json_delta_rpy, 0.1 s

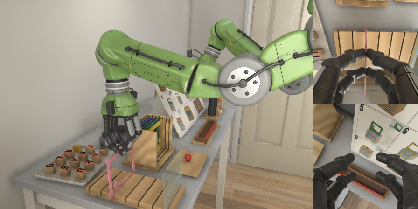R 450 -235 180, 37 21 -91, 49 -87 0, 34, tips 18 -25 147, 18 25 147, -18 25 147, -18 -25 147. L 514 201 117, -7 1 -100, -100 0 7, 0, tips 18 6 146, 18 -6 146, -18 -6 146, -18 6 145. Base. Camera 189 748 427, 37 -88 -29, -92 -39 1

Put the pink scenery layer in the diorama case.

{"left": {"position": {"x": 1.0, "y": 0.4, "z": 6.9}}}
